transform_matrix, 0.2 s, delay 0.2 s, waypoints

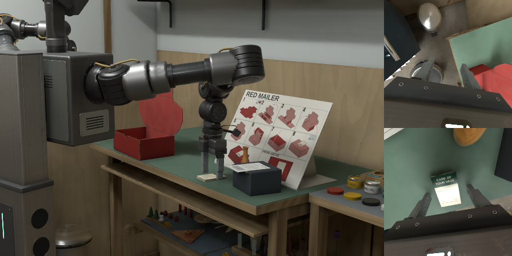R 384 -373 21, 0 0 -100, -39 -92 0, 86. L 437 379 205, 26 1 -97, 68 -71 18, 64. Base. Camera -1100 -1497 530, 76 62 -19, 63 -77 0
right matrix: 0.922 -0.387 -0.004 0.384 -0.387 -0.922 -0.003 -0.373 -0.002 0.005 -1.000 0.021; gripper: 0.086
left matrix: 0.683 0.683 0.259 0.437 0.707 -0.708 0.006 0.379 0.187 0.179 -0.966 0.205; gripper: 0.064
base: 0.000 0.000 0.000

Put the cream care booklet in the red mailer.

right matrix: 0.919 -0.394 0.007 0.383 -0.394 -0.919 -0.008 -0.373 0.010 0.005 -1.000 0.016; gripper: 0.046
left matrix: 0.682 0.683 0.260 0.437 0.707 -0.707 0.005 0.379 0.187 0.180 -0.966 0.205
base: 0.000 0.000 -0.001
